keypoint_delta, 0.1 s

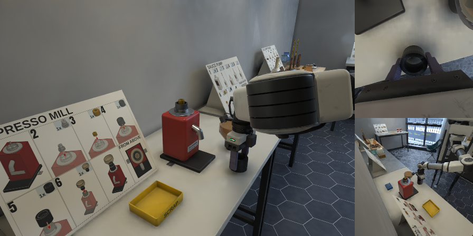R 206 442 674, 0 100 -1, 69 1 73, 60. Camera 471, 0 38 93, 100 1 0

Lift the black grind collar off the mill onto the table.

R500508500507500507493500493
